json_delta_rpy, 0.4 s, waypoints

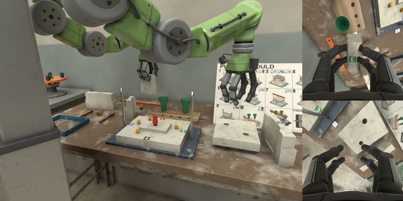R 474 -237 184, 0 0 -100, 98 -18 0, 43, tips 18 -30 147, 18 30 146, -18 29 147, -18 -29 147. L 459 244 201, 0 1 -100, -99 -16 0, 19, tips 18 18 146, 18 -17 145, -18 -17 145, -18 18 146. Base. Camera -123 -538 371, 58 76 -29, 79 -61 -4

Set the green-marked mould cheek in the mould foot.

{"right": {"position": {"x": -0.2, "y": -0.4, "z": 0.0}, "rotation": {"roll": 0.1, "pitch": 0.0, "yaw": 0.0}, "thumb": {"thumb_x": 0.0, "thumb_y": -0.1, "thumb_z": 0.0}, "index": {"index_x": 0.0, "index_y": 0.1, "index_z": -0.1}, "middle": {"middle_x": 0.0, "middle_y": 0.1, "middle_z": -0.1}, "ring": {"ring_x": 0.0, "ring_y": 0.1, "ring_z": -0.1}}, "left": {"position": {"x": -26.8, "y": -140.4, "z": -7.2}, "rotation": {"roll": -0.5, "pitch": 0.0, "yaw": -29.2}, "grip": 0.04, "thumb": {"thumb_x": 0.6, "thumb_y": -32.8, "thumb_z": -19.5}, "index": {"index_x": 0.0, "index_y": 46.2, "index_z": -31.7}, "middle": {"middle_x": 0.0, "middle_y": 44.6, "middle_z": -31.1}, "ring": {"ring_x": 0.0, "ring_y": -45.5, "ring_z": -31.5}}, "base": {"forward": 0.1, "left": 0.0, "turn_left": 0.0}}
